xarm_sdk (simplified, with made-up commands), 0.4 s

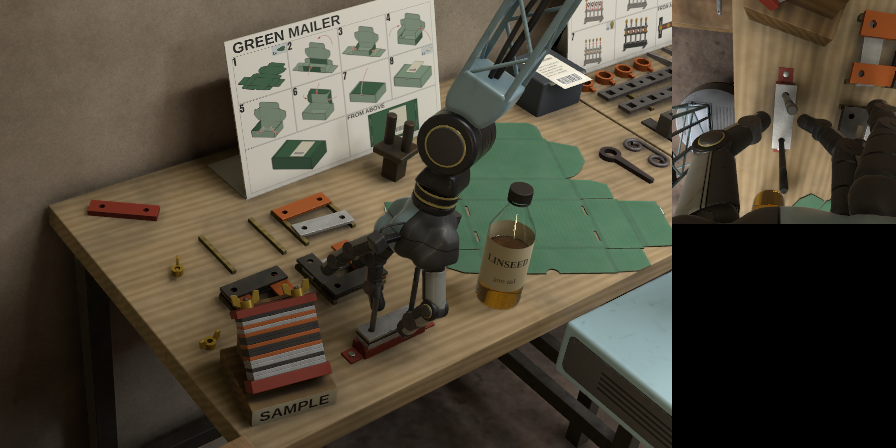R 413 291 56, 3 21 -98, 100 5 4, 36, tips 0 -30 176, 30 111 167, 0 29 178, -30 112 168. Base. Camera -396 1070 1030, 62 -51 -60, -58 -81 8
arm.set_servo_cartesian([413.2, 291.1, 56.4, 177.9, -11.9, 93.1])
arm.set_gripper_position(199)
arm.move_thumb(0.0, -30.2, 175.6)
arm.move_index(30.3, 111.3, 167.1)
arm.move_middle(0.0, 28.7, 177.9)
arm.move_ring(-30.3, 111.7, 167.8)
base.move(0.0, 0.0, 0.0)

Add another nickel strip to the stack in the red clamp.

arm.set_servo_cartesian([413.4, 290.4, 125.8, 178.3, -9.3, 118.0])
arm.set_gripper_position(204)
arm.move_thumb(0.0, -31.0, 175.6)
arm.move_index(30.3, 123.8, 157.5)
arm.move_middle(0.0, 28.3, 177.9)
arm.move_ring(-30.3, 124.0, 156.7)
